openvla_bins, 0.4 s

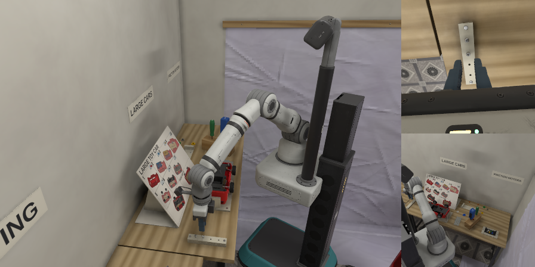R 7 346 1047, 3 89 45, 18 -45 88, 20. Camera 867, -2 -89 -45

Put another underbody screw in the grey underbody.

128 135 132 128 128 128 46
